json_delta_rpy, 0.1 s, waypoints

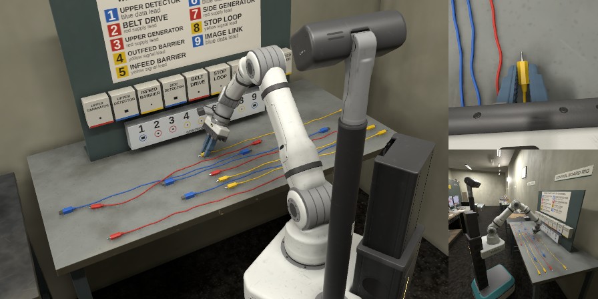R 593 -206 15, 22 45 -86, 89 -45 0, 14. Base. Camera -336 871 936, 52 -66 -54, -81 -59 -6

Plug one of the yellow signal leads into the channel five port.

{"arm": {"position": {"x": -0.3, "y": 0.2, "z": 0.0}, "rotation": {"roll": 0.0, "pitch": 0.4, "yaw": 0.5}, "grip": 0.01}, "base": {"forward": -0.1, "left": 0.0, "turn_left": 0.0}}
